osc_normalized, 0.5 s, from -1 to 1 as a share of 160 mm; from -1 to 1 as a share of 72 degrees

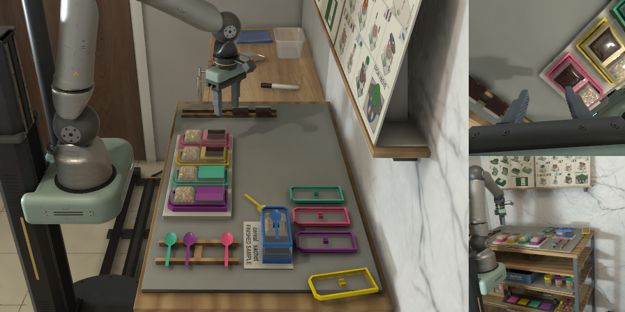R 424 105 116, 0 0 -100, -66 -76 0, 58. Base. Camera 458 -1236 799, -1 85 -53, 100 1 0

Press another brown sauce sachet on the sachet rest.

[0.168, 0.711, -0.025, 0.000, 0.001, -0.498, -0.05, 0.000, 0.000, 0.000]
